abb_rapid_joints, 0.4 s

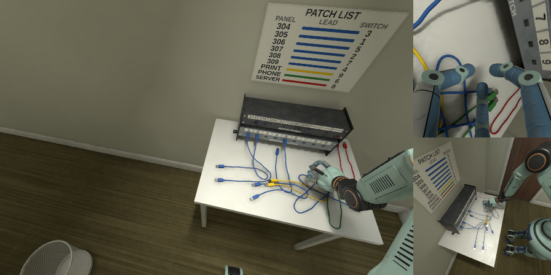R joints 26 41 122 -44 -41 72, 502 -154 66, 70 11 -70, 49 -79 36, 25, tips 0 -20 147, 18 10 147, -18 10 147. Torso joints 266. Base. Camera 47 226 758, 61 13 -79, 21 -98 0
MoveAbsJ [26.2,41.2,122.4,-43.8,-40.6,71.8], vmax, fine, tool0;
g_MoveTo 24.7;
Set_thumb [0.0,-20.3,146.7];
Set_index [17.5,10.3,146.6];
Set_middle [-17.6,10.4,146.7];
Set_torso [265.7];
Set_base [0.0,0.0,0.0];

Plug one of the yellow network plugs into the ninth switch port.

MoveAbsJ [30.8,43.6,113.2,-84.4,-45.7,82.8], vmax, fine, tool0;
g_MoveTo 25.1;
Set_thumb [0.0,-19.8,146.7];
Set_index [17.5,10.3,146.7];
Set_middle [-17.2,10.4,146.8];
Set_base [0.2,0.0,0.0];
